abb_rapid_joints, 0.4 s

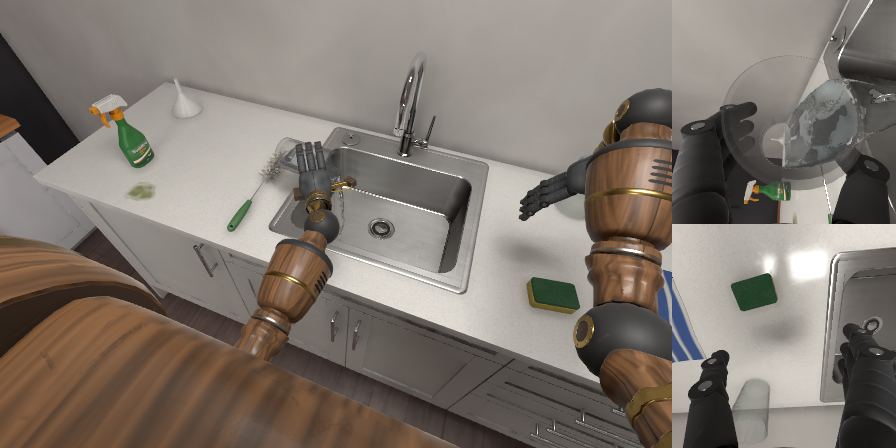R joints 53 0 61 0 -114 -90, 700 -236 204, 0 0 -100, 0 100 0, 126, tips 0 -75 145, 23 74 147, 0 74 147, -23 74 147. L joints 12 -2 82 -79 -31 83, 720 339 149, 86 50 -6, 0 -13 -99, 76, tips 0 51 145, 23 -39 147, 0 -43 147, -23 -42 147. Torso joints 916. Camera 122 29 724, 58 24 -78, 38 -93 0
T_ROB_R: MoveAbsJ [52.8,0.0,61.4,0.0,-114.2,-90.0], vmax, fine, tool0;
T_ROB_R: g_MoveTo 126.1;
T_ROB_R: Set_thumb [0.0,-75.3,145.1];
T_ROB_R: Set_index [23.0,73.6,146.7];
T_ROB_R: Set_middle [0.0,73.6,146.7];
T_ROB_R: Set_ring [-23.0,73.6,146.7];
T_ROB_L: MoveAbsJ [11.9,-1.9,81.8,-78.5,-31.2,82.9], vmax, fine, tool0;
T_ROB_L: g_MoveTo 76.5;
T_ROB_L: Set_thumb [0.0,51.2,144.6];
T_ROB_L: Set_index [23.0,-39.0,146.6];
T_ROB_L: Set_middle [0.0,-43.0,146.6];
T_ROB_L: Set_ring [-23.0,-42.3,146.8];
Set_torso [916.1];

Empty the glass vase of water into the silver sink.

T_ROB_R: MoveAbsJ [52.6,0.1,61.8,0.1,-114.3,-90.0], vmax, fine, tool0;
T_ROB_L: MoveAbsJ [11.8,-3.2,76.9,-103.5,-31.2,94.8], vmax, fine, tool0;
T_ROB_L: g_MoveTo 61.4;
T_ROB_L: Set_thumb [0.0,21.0,141.1];
T_ROB_L: Set_index [23.0,-27.0,145.4];
T_ROB_L: Set_middle [0.0,-29.0,145.5];
T_ROB_L: Set_ring [-23.0,-28.4,145.6];
